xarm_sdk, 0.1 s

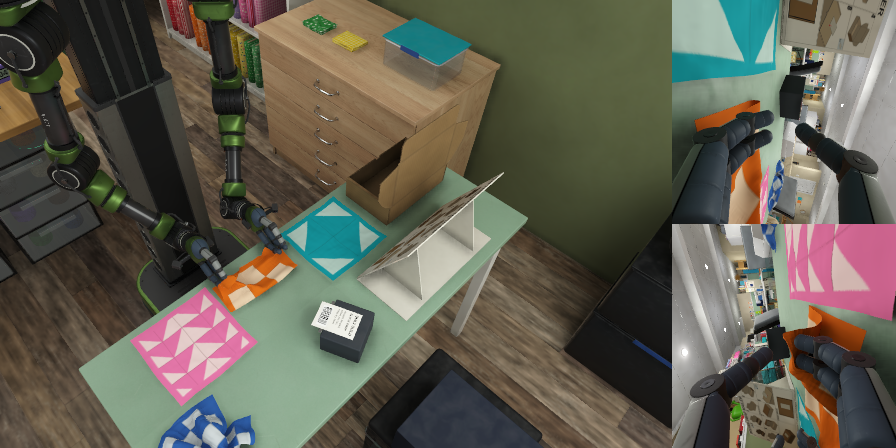R 448 -113 60, 98 -1 -19, -19 0 -98, 22, tips 0 -20 145, 12 19 146, -12 19 147. L 471 80 62, 98 0 -19, 19 0 98, 22, tips 0 21 145, 12 -19 147, -12 -19 147. Base. Camera 1191 -434 1204, -45 46 -77, 70 71 2
right.set_servo_cartesian([448.3, -113.2, 60.3, -101.0, 0.2, -90.4])
right.set_gripper_position(151)
right.move_thumb(0.0, -20.4, 145.5)
right.move_index(11.5, 19.0, 146.4)
right.move_middle(-11.5, 19.1, 146.8)
left.set_servo_cartesian([471.4, 79.5, 61.9, 100.8, 0.0, 89.9])
left.set_gripper_position(151)
left.move_thumb(0.0, 20.5, 145.4)
left.move_index(11.5, -18.8, 146.7)
left.move_middle(-11.5, -19.1, 147.1)
base.move(0.0, 0.0, 0.0)

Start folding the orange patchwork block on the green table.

right.set_servo_cartesian([433.2, -114.1, 55.1, -104.7, 0.1, -90.4])
right.set_gripper_position(160)
right.move_thumb(0.0, -21.4, 145.5)
right.move_index(11.5, 19.8, 146.4)
right.move_middle(-11.5, 19.4, 146.8)
left.set_servo_cartesian([454.9, 81.1, 60.7, 104.4, 0.0, 89.9])
left.set_gripper_position(156)
left.move_thumb(0.0, 20.9, 145.7)
left.move_middle(-11.5, -19.2, 147.0)
